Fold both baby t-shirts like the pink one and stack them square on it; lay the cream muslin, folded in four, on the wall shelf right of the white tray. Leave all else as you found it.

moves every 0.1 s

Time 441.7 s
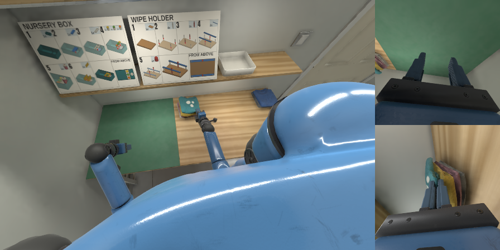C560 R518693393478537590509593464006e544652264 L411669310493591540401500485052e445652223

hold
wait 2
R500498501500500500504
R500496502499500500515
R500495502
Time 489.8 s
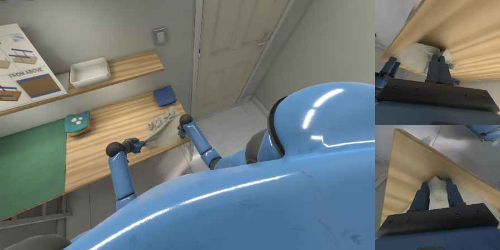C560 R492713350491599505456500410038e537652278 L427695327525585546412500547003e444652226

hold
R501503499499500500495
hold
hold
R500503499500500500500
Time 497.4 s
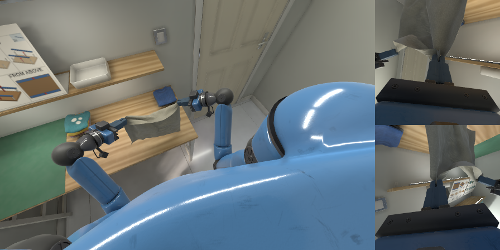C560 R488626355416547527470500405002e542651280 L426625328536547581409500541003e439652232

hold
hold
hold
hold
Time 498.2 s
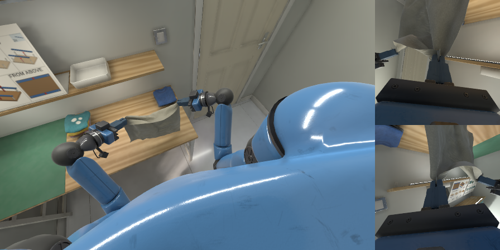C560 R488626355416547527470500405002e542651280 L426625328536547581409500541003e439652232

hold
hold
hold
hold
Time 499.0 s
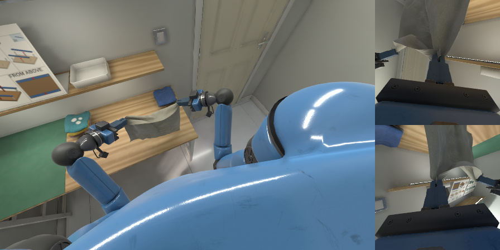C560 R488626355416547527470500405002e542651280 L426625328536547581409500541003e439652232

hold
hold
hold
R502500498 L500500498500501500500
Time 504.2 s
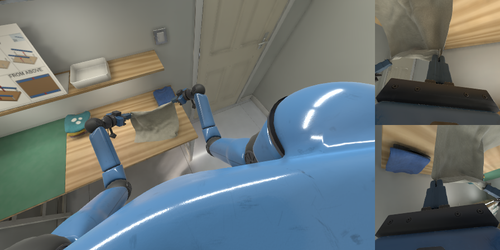C560 R473668394430567526465500406002e534645302 L406668364527567569407500537003e428645254

R493513517500501498500 L493513516498499501500
R492513516499501498500 L493513517498499501500
R492513516499501498500 L492514517498500501500
R493513517500500498500 L492513517498500501500
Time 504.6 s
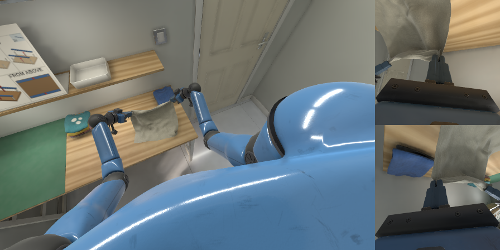C560 R470674402433569526464500407002e531641309 L403674372526569567407500536003e425642261

R493514517500500498500 L492513516
R493514517 L492513516499499501500
R493513517499500498500 L492513517498499501500
R493512516 L493512516
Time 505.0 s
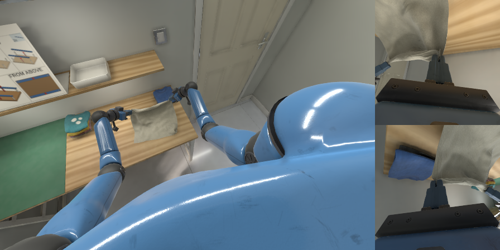C560 R466680410434571525464500407002e528636318 L399680380525571566407500536003e422637269

R494510513 L494510512499500500500
R496507508500501499500 L496507508
L498502504500500501500
R500500500 L500500500
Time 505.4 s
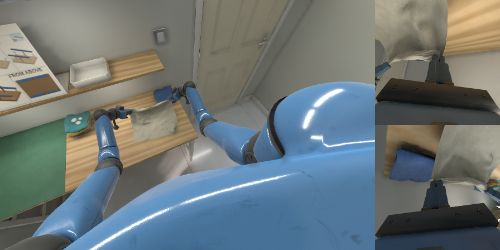C560 R465683413435572525464500407002e527632322 L398683383525572565407500536003e420633273

hold
hold
hold
hold
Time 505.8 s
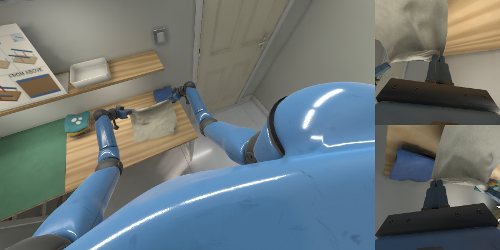C560 R465683413435572525464500407002e526632322 L398683383525572565407500536003e419633274

hold
R500499501
hold
hold
hold
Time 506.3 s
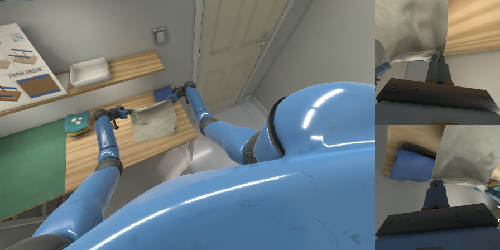C560 R465683413435572525464500407002e526632322 L398683383525572565407500536003e419633274

hold
R500494499 L500495500
R500487498501499501500 L499489499501500499500
R500481498501499502500 L499483498502501499500
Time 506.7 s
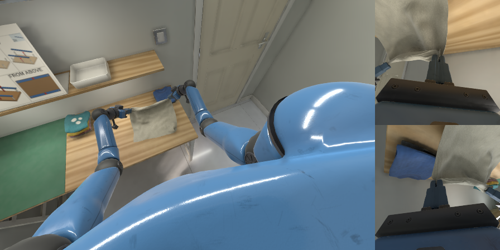C560 R465680413435571525464500407002e527633322 L398680383525571566407500536003e419634273

R500477498501499503500 L499479498502501499500
R499474497501499503500 L500478498503500499500
R499474497 L500479498503500499500
R499475498501499502500 L499479498502501499500
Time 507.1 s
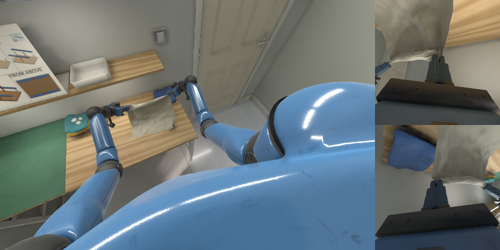C560 R465668412432568526465500406002e527634320 L397670382527568568407500536003e419635272

R498475498501499503500 L498478499502501499500
R498475498501499503500 L499478499503501499500
R498475498501499503500 L499478498503500499500
R499475498501499503500 L498478498503500499500
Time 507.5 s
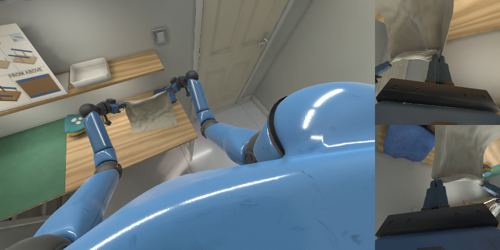C560 R464657411428565526466500406002e528634320 L397660381528565571407500537003e419635271

R499474498501500503500 L499477498503501498500
R498474497501500504500 L499477498503501498500
R497475497501499504500 L498478498503501499500
R498475498501499503500 L498478498504501499500
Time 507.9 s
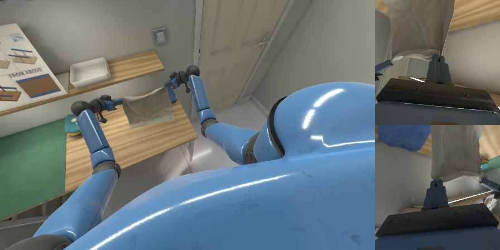C560 R463646410425561526467500406002e528634321 L396650381530561573408500538003e417634271

R498474498501499503500 L498478498504501498500
R498475497501499504500 L498478498503501498500
R498475498501499504500 L498477498503501499500
R497475498501499504500 L498478497504501499500
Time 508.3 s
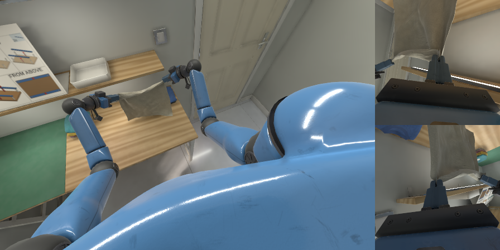C560 R462634409422556527468500405002e528632322 L395641380533556576408500540003e416634271

R497475497501499504500 L498477497504501498500
R497475497502499504500 L497477497503501498500
R497476497502499503500 L497478498503500499500
R498481498501499502500 L498483498503500499500
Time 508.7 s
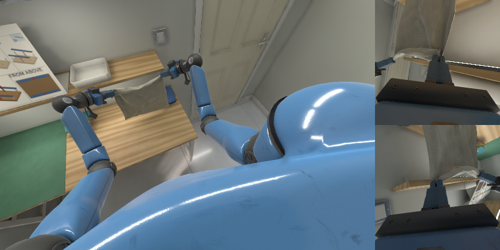C560 R461625408419552527469501405002e527631324 L394632379534552578408500540003e414633271

R498487498500499502500 L499489498502501499500
R499493499 L500494499
hold
hold
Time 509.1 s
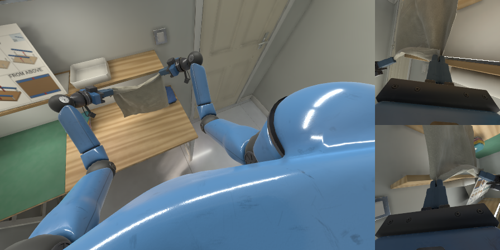C560 R460621408418550526470500405002e527630325 L394629378535550579409500541003e413632271

hold
hold
hold
R500499499
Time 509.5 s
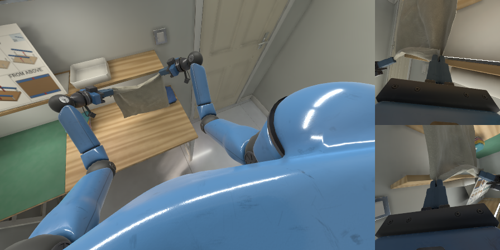C560 R460621408418550526470500405002e527630325 L394629378535550579409500541003e413632271

hold
hold
hold
hold
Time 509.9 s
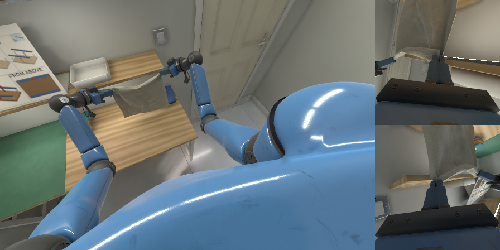C560 R460621408418550526470500405002e527630325 L394629378535550579409500541003e413632271

hold
hold
hold
hold
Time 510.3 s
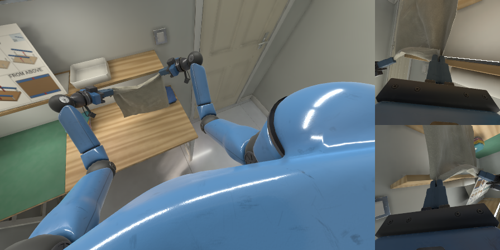C560 R460621408418550526470500405002e527630325 L394629378535550579409500541003e413632271

hold
hold
hold
hold
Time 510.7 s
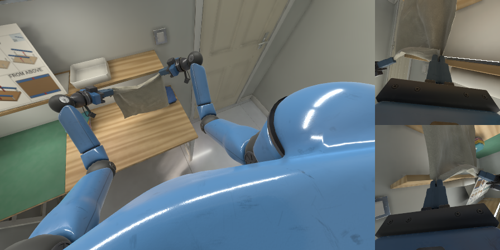C560 R460621408418550526470500405002e527630325 L394629378535550579409500541003e413632271

R504499493 L503500494
R508500487 L507500487
R512500480 L510500480
R514499476 L513499475
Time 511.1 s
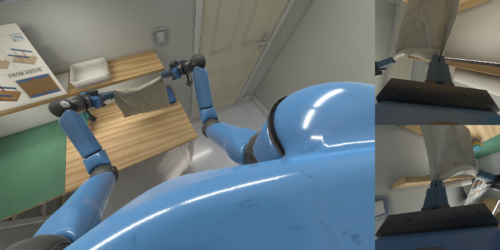C560 R464621401418550526469500405002e529634321 L397629372535550579409500541003e415636267

R514500474500499500500 L514500473500501500500
R514501474 L514501474
R514501475500499500500 L513502475500501500500
R514501475 L512503475
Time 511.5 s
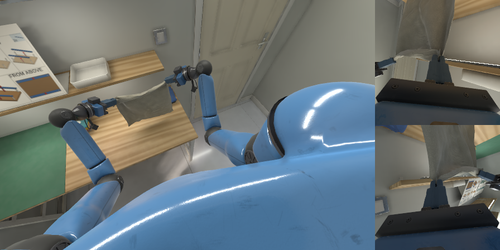C560 R470622390417550526470500405002e533639313 L403630360536550579409500542003e420641259

R513501475500499500500 L513502474500501499500
R512501475 L513502474501502499500
R513501474500499501500 L513503474
R512501474500498501500 L512503474500501500500
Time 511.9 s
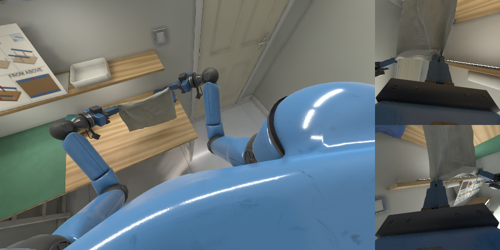C560 R476622379417549525471500404002e536644305 L409631349538549578410500543003e425646250

R511502474 L512503474
R512503474500498499500 L512504475500502500500
R512504474 L512504475
R511505474499498500500 L511505474500502500500
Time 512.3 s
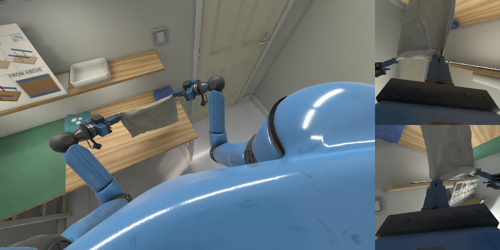C560 R481624367417550523474501404002e539648296 L414633337539550578411500545003e431649242

R511505474 L511506474500502500500
R512506475500498500500 L512506474500502500500
R511507474500497500500 L512506474499502500500
R511507474 L512507475499502500500
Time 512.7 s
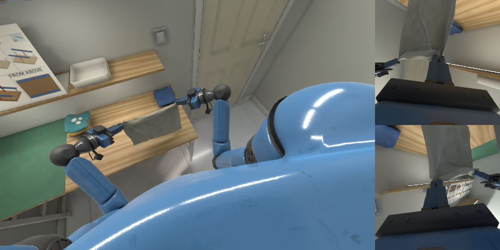C560 R486627355416550520476500403002e541650286 L419636326541550576412500547003e437652233

R511508475500498500500 L512507475500502500500
R511508476500498500500 L511507476500502500500
R509506480 L509506481500502500500
R506504487500499500500 L506504487
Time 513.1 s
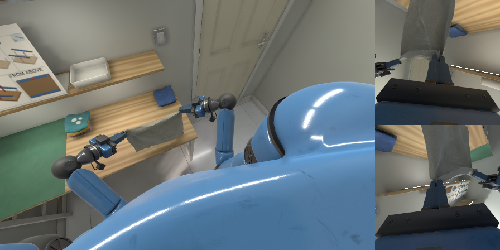C560 R490630346415550519478500402002e543652275 L423639316543550575413500549003e444652225

R503502494 L503503494
L500501499
hold
hold
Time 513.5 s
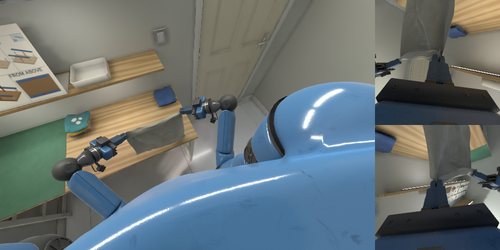C560 R491630345415550519479500402002e543652273 L423639315543550575413500550003e446652223

hold
hold
L501500499
R500500500
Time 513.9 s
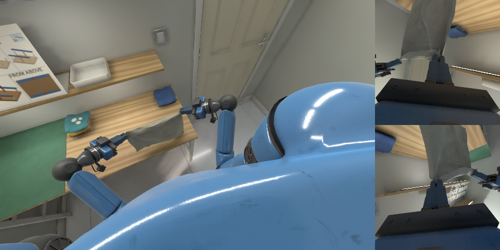C560 R491630345415550519479500402002e543652273 L424639315543550575413500550003e446652223

hold
hold
hold
L500499499
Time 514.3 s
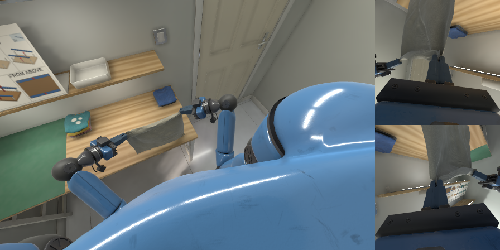C560 R491630345415550519479500402002e543652273 L424639315543550575413500550003e446652223

hold
hold
L500500500
hold
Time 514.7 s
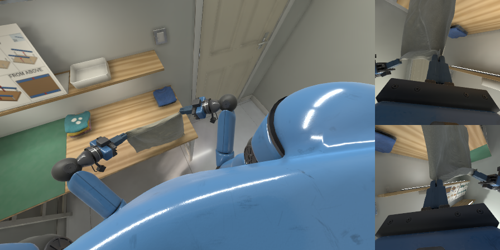C560 R491630345415550519479500402002e543652273 L424639315543550575413500550003e446652223

R498501503 L498501503
R496503508500501499500 L496503508499499501500
R494506514499502497500 L494506515498498501500
R492509520499503497500 L491508520497497501500
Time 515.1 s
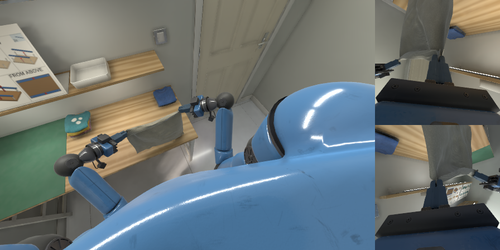C560 R489632349417552519477500403002e542652276 L422640319542551575412500548003e444652225

R490510522499503497500 L490509521497497502500
R490510522499503497500 L490509521497497502500
R490510522500502497500 L491510520497498501500
R491510521500502497500 L491510520498498501500
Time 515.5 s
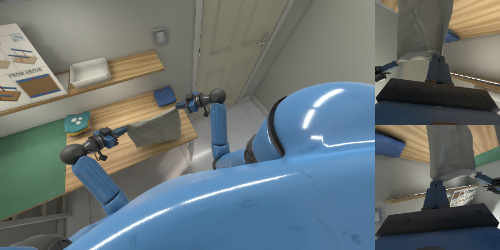C560 R485636358420556522474500404002e541651282 L418645328538556574411501545003e439652230

R491510521499502497500 L491510519498498502500
R491511521499502497500 L491511518498498502500
R491513520499502497500 L491511518498498501500
R492513520500502498500 L492513517497498501500
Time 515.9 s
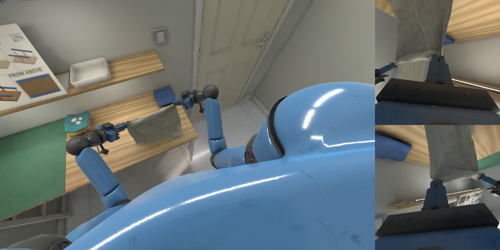C560 R480643369423560523471500404002e539650288 L413651337534559573409500542003e436651236

R492514519500501498500 L492513517498498501500
R492515519499501498500 L493514516498499501500
R492515518499502497500 L493515516498499501500
R492515518500502497500 L493515516497498501500
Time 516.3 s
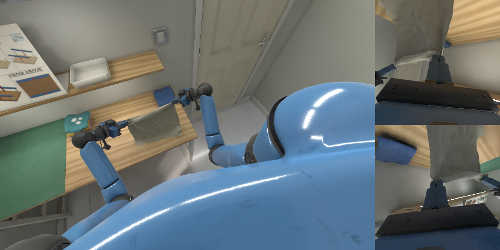C560 R476649377426563524469500405002e537648293 L410658345532563571408500540003e433650241

R492516518500501498500 L492515516498498501500
R492516518499501498500 L493515515498499502500
R492516518499502497500 L493515515498499502500
R492516518 L493515516498498501500
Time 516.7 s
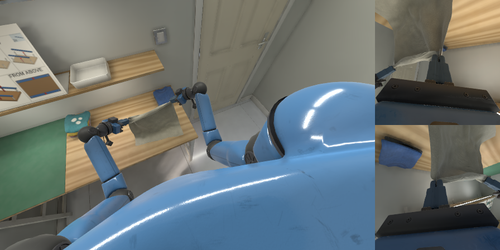C560 R473657386429566525467500406002e535647298 L407665352529566570408500539003e431649246

R493516517500501498500 L492515516498498501500
R493516517499502498500 L493516515498499501500
R492517517499502498500 L493515515498499501500
R492517518500501497500 L493516515498499501500
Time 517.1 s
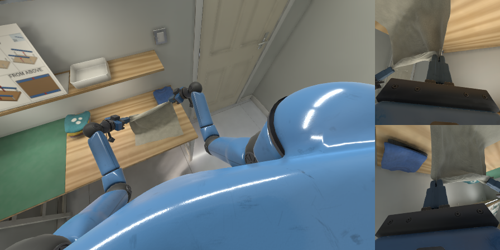C560 R469665394431568525465500406002e532644304 L404672359527568568407500537003e428647251

R493517517500501497500 L493516515498499501500
R493517517499501498500 L493516515498499501500
R493517517 L493515514498499501500
R493517517500500498500 L493515514498500501500
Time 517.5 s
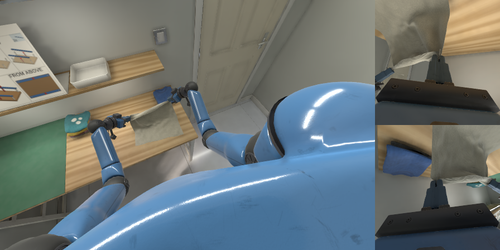C560 R466673401433570525465500406002e530641310 L401679366526571566407500536003e426644257

R493517516500500497500 L494516514498500501500
R493517516499501498500 L493516515498500501500
R494515514499501498500 L494514512498499501500
R496511510 L496510508
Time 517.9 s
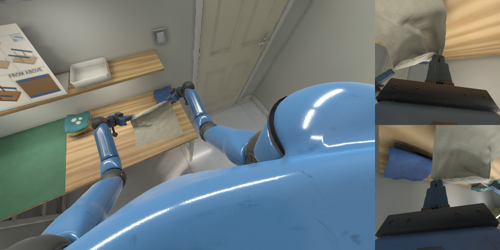C560 R463679407436573524464500407002e526636317 L398685372525573564407500536003e422640264

R498506505500500499500 L498505504499500500500
hold
hold
L500500499
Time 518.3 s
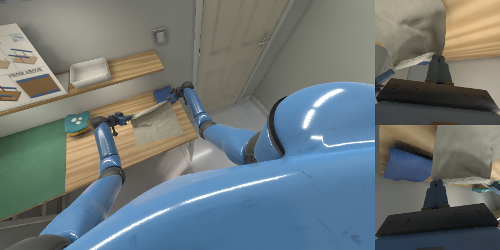C560 R462681409436573524464500407002e526634319 L398687373525573564407500536003e422639266

R500500500
R500500499
R502497495500500499500 L500500499500500501500
R505494490499501498500 L501500498499501501500
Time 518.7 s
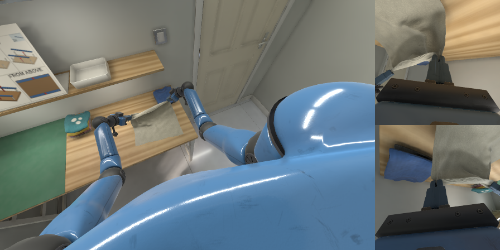C560 R463680407437574524464500407002e526635318 L398687372524574563407500536003e422639265

R507493485499502498500 L502501497498502501500
R507493482499502497500 L503501496497502501500
R507495481499502497500 L503502494497502501500
R508496481499502497500 L502502495498502502500
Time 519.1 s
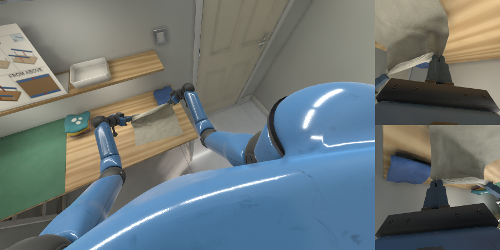C560 R466678400441577525461500408002e527640311 L399688371525576560408500539003e422639266

R508499481498502496500 L503503495497502502500
R507501482497501495500 L504504494497502501500
R507504482497501495500 L504505494497501501500
R508507482498501495500 L504506493497501501500
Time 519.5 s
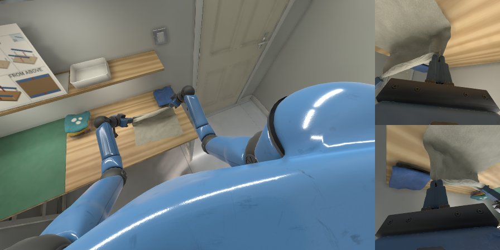C560 R470679391448582524459500409002e529643305 L400690368525579555409500541003e423639265

R508509483498501494500 L504506493497502501500
R507511482497501494500 L504507493497502502500
R507512483497502494500 L504507492497501502500
R507512483497502494500 L504507492498501501500
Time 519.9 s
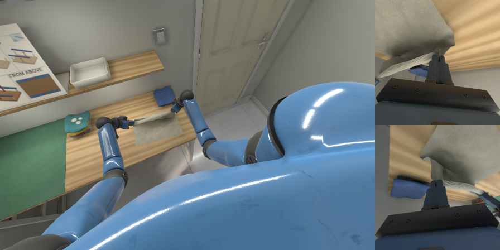C560 R473684384456587521457500410002e530646299 L402693365524582551410500543003e424640264

R507512484497501495500 L504508492498501501500
R507512484498501495500 L504508492497501501500
R506513485498501495500 L504507492497501502500
R506514485497501495500 L504507492497501502500
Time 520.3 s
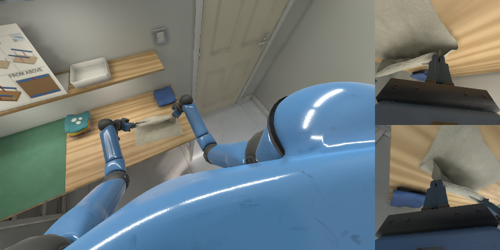C560 R476690377463591519455500411002e531647295 L404697361523585548411499545003e425642262

R506514486497501494500 L505508492497501501500
R506514486497501494500 L505509491498501501500
R506515486497501495500 L504509491498501501500
R506514486498501495500 L504509491497501501500
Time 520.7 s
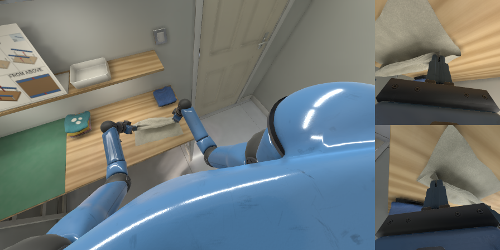C560 R478696371471594515454500411002e531648291 L406701358523587544411500546003e427643260

R506514486498501495500 L504509491498501501500
R506515485498501496500 L504508491498501501500
R506515485498501496500 L503508492498501501500
R505514486498501496500 L503508492498501501500
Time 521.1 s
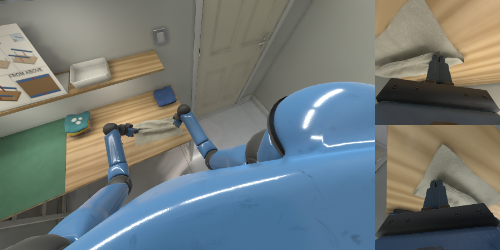C560 R481703364477597512452500412002e532650287 L408705354522589541412500548003e428644258

R505514486497501496500 L503509491498501502500
R505514487497500496500 L503508491
R504511490498500496500 L503506493499500501500
R503507493 L501504496
